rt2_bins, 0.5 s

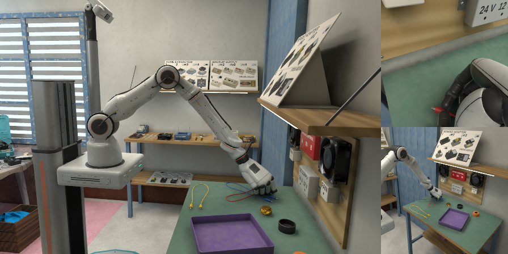R 794 132 781, 24 42 -87, 68 -72 -16, 0, tips 23 52 155, 26 77 157, 9 63 90, -14 59 80, -31 59 73. Base. Camera 610 -1060 1297, -14 97 -18, 99 15 1

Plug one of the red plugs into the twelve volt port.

0 128 128 136 128 128 128 255 128 129 127 129 128 127 128 129 128 128 129 128 128 128 128 128 128 128
